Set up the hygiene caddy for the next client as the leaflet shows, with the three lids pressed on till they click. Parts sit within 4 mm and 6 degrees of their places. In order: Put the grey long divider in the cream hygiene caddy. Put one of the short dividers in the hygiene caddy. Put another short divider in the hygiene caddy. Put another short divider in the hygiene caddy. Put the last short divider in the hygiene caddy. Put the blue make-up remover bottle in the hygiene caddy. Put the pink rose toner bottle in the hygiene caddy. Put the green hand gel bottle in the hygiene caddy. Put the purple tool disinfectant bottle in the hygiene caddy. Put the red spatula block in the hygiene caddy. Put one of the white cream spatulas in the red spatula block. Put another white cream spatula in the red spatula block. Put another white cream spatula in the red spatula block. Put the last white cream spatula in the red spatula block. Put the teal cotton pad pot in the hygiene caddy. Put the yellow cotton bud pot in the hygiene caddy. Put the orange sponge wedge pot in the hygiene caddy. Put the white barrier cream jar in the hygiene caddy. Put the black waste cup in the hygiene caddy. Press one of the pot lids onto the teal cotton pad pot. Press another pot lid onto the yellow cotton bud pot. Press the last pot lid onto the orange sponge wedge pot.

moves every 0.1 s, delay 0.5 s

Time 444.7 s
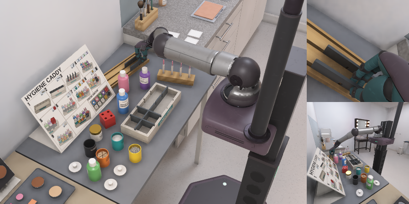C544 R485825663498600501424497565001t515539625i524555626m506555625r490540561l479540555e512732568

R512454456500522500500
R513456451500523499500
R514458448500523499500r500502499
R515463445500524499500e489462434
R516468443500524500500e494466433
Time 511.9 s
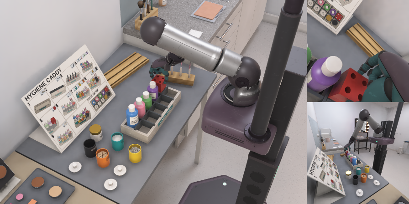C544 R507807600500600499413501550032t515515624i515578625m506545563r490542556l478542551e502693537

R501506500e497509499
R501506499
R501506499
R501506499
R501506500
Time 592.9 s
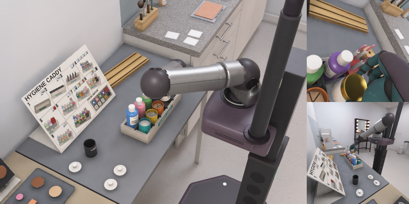C544 R514803579501600500473500596031t515515624i515577625m507545563r490542556l478542551e502707482

R501502501
R501504501500500502500
R501506501
R501506500
R501506500
R501506500
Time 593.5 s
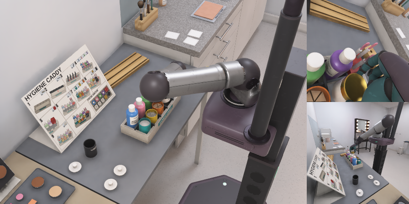C544 R513804579500600500473500596031t515515624i515577625m507545563r490542556l478542551e502708481

R501506501
R502506501
R502506501
R501506500
R501506500
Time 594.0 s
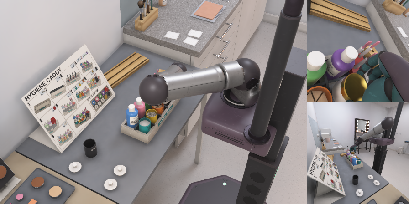C544 R513806579499600500473500596031t515515624i515577625m507545563r490542556l478542551e501711481

R501506500
R501506500
R501506500
R501506500
R501506501
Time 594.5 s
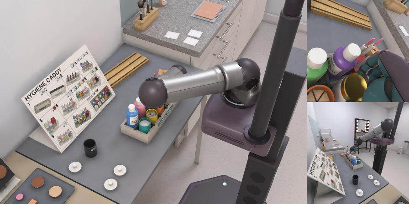C544 R513809580499600500473500596031t515515624i515577625m507545563r490542556l478542551e501715481

R501506501
R501506501
R502506500
R502506500
R501506500
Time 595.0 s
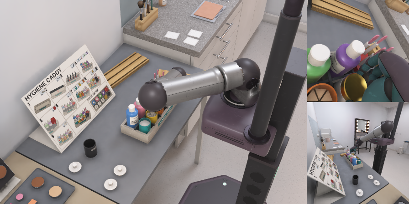C544 R513812579499600500473500596031t515515624i515577625m507545563r490542556l478542551e501719481

R501505500
hold
hold
hold
Rt501507499i500493499
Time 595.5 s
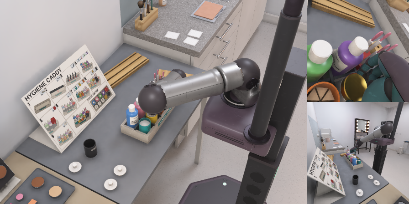C544 R513815580499600500473500596031t515515624i515577625m507545563r490542556l478542551e501722481

R501500500t500501500i500499500
R501499500t500498500i500502500
R501497500t500499500i500501500e499491504
R502489501t500497500i500502500e499483505
R501480501499500500500t500495500i500506500m500500501r500500501l500500501e500474505
R500465500498500499500i500507500m500499505r500500503l501498503e503454505
R498455497496500499500i500505500m500498507r500499504l500499503e508434510
R494450491494500499500m500498508r500498506l501498505
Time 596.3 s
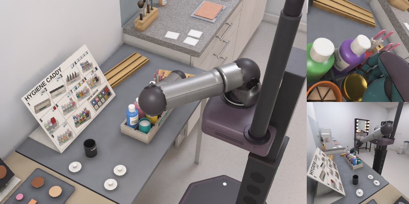C544 R513816579499600500473500596034t515513624i515579625m507545563r490542556l478542551e501722481

R489453484491500499500m500500506r500499504l500500503
R483460476490500499500r499500503l500500503
R476467469490500499500r500500502l500500502
R468474464490499499500r500500502e545430515
R462479462490499500500m500500501r500500502e533462495
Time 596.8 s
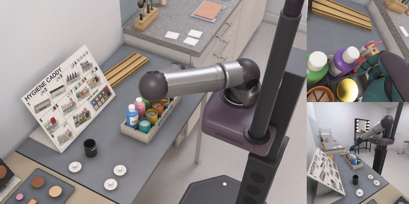C544 R512802578500600496473504596041t515508624i515586625m507543570r490541561l478540555e502701484

R458486461490499500500l501500501e517494474
R455492461490499501500r500499501e506511465
R452497462491500501500e501518468
R450499464492500502500e498519474
R448502466493500503500e496520478
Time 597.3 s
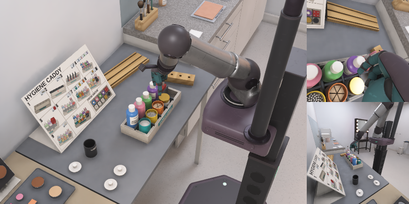C544 R503789567500599483473517595042t515508624i515586625m507544573r490541564l478540558e516671491

R447504467495499504500e494522480
R447506466497500504500
R447508465498500505500
R449509463500500505500
R450510462502500505500e499535472
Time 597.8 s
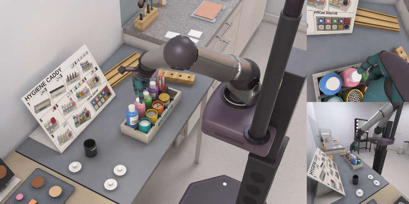C544 R480787549499595470472529592042t515508624i515586625m507544574r490540566l479540559e520674478

R451512460505501505500
R453515459506502505500
R455519460508502506500
R459523461508502506500
R465528467509502506500
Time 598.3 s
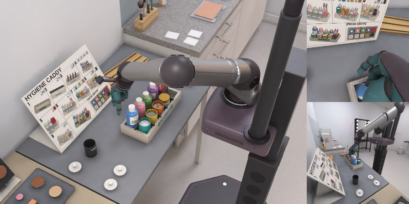C544 R457790534493594468470529591042t515508624i515586625m507544574r490540566l479540559e518685468

R473532473509502506500e509560476
R483531482509502506500
R491527490509502505500
R497517495507502504500
R500509499
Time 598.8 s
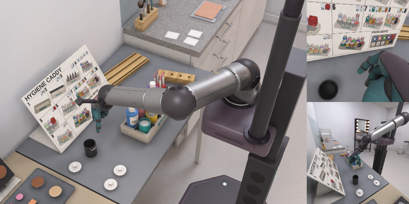C544 R438799518486597479471516594042t515508624i515586625m507544574r490540566l479540559e520706455

hold
hold
hold
R502508500502500501500
R502517500503500501500
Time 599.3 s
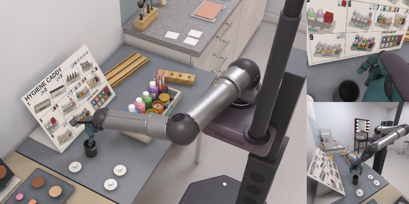C544 R433809513479597490473504596042t515508624i515586625m507544574r490540566l479540559e523724449

R502524500503500501500
R502523500
R502519500
R502514500
R501509501
hold
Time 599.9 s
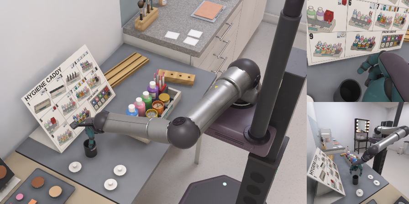C544 R433813514479597493473501596042t515508624i515586625m507544574r490540566l479540559e524729449

hold
Rt501505500i500495500
hold
Rt500505500i500495500
Rt500504500i500495500
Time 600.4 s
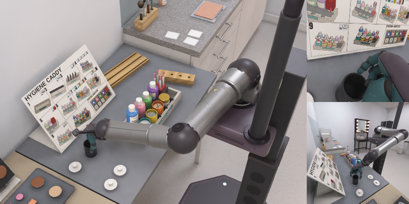C544 R433820514478597494473500596042t515508624i515586625m507544574r490540566l479540559e524733449

Rt500504500i500495500
Ri500495500
Ri500497500
Rt501507499i501493499m500500498r500501498l500500499
Rt500512499i501488499m500500497r500500497l500500497
Rm500500497r500500497
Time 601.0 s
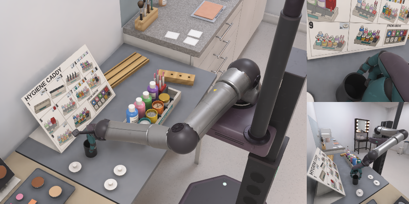C544 R433820514478597494473500596032t515514624i515578625m507544574r490540566l479540559e524733450

R502497500t500513498i501487498m500500497r500500497l501500498
R502490501m500500497r500500497l501501498
R503479502m500500497r500500497l500501498e502490497
R507465506500501500500
R514454512t501514499m500500497r500501497l500500498
R523449520
R531448528500501500500m500500497r500501498l500501498
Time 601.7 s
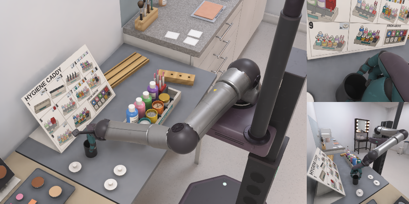C544 R433819514478597494473500596030t515515624i515577626m507544570r490540561l479540556e524733449

R536451533e508449500
R539453535t501513498m500501498r499501499l500501498e508450503
R540455536
R542456536
R543458536500501500500m500500499r500501499
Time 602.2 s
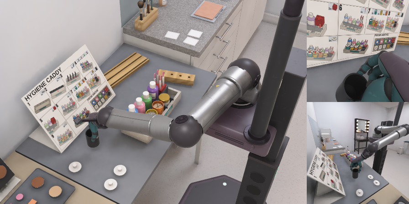C544 R439802519478597494474500596030t515515625i515577625m507544565r490541558l479541553e526718447

R546460536
R549465535500502500500
R552470535500503499500e515454519
R555477535500504499500e515456523
R557483537501504500500e513454531
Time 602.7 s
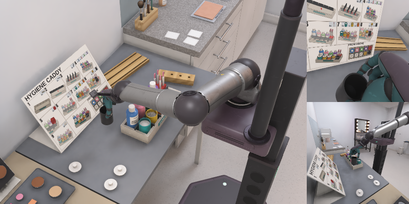C544 R455783534478597494474500597031t515515624i515577625m507545563r490542556l478542551e529694451

R557489539501504500500e511447546
R556493542500503500500e511441565
R552497543500503499500
R549499544500503499500e521444597
R544500543e524456595
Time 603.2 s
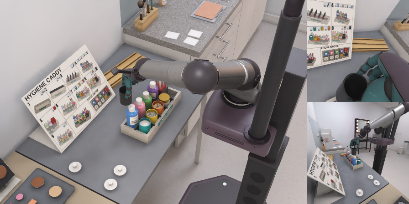C544 R474771547478597495478500598031t515515624i515577625m507545563r490543556l478542551e534677459

R540500542500502500500e524469584
R538502542e520482569
R536505541e514491560
R536509541501502501500e509497555
R535517540e500504555
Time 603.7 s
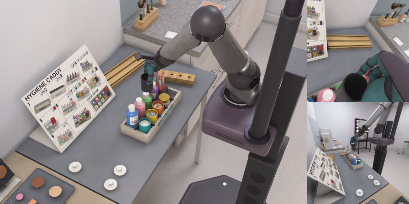C544 R498770566479598496483501598031t515515624i515577625m507545563r490543556l478542551e542649496

R534528538e491512560
R529541531500501500500
R521552523
R514556514
R508555507
